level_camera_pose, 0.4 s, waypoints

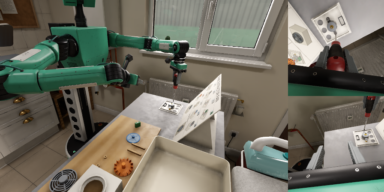R -37 291 719, 39 46 80, 90 0 -44, 56. L 215 340 854, 0 100 1, -39 -1 92, 33. Base. Camera 525, 1 47 88, 100 -3 0
R491573430539546580590500456056 L554585464500600501461499592033 B500500500

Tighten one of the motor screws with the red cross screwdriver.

R491573430539545580590500456056 L554585464500600500404500529000
